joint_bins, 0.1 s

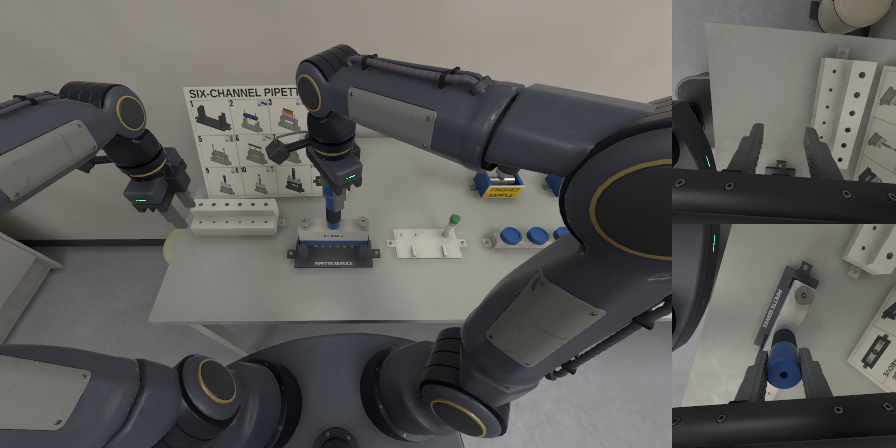R joints -49 20 -14 92 -12 81 104, 378 -34 1009, 0 0 -100, 91 41 0, 31. L joints 32 8 40 100 -25 79 -81, 396 266 976, 0 0 -100, 100 -9 0, 42. Torso joints 405. Base. Head -6 55. Camera 43 -6 1407, 57 -6 -82, -10 -100 0

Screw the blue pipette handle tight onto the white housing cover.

122 128 121 129 129 127 169 58 128 128 128 128 128 128 128 99 128 128 128 128 128 128
